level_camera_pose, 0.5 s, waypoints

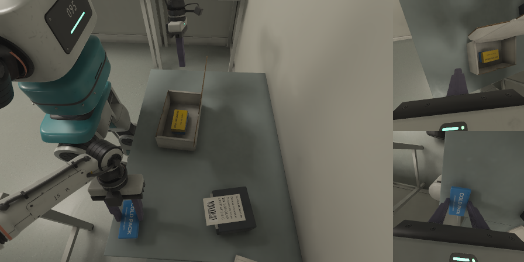R -203 657 115, 1 94 -33, 100 0 4, 55. L -59 566 705, 6 95 -32, -13 -31 -94, 0. Base. Camera 703, 0 84 54, 100 0 0
R449664279501594467600500504055 L485641426506595468487469406000 B500500500

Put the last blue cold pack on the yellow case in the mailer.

R456644298502595468600500505052
